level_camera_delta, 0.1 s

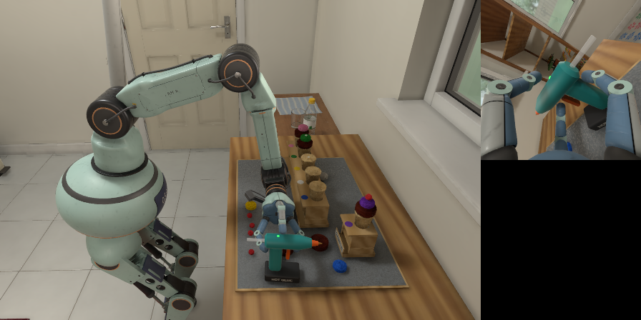R 84 607 544, -1 5 -100, -1 100 5, 71, tips 0 -43 147, 39 23 147, -37 21 147. Base. Camera 1487, -2 56 83, 100 3 0

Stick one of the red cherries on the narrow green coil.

R500503503500500500499t500500500i500500500m500501500 B500500500
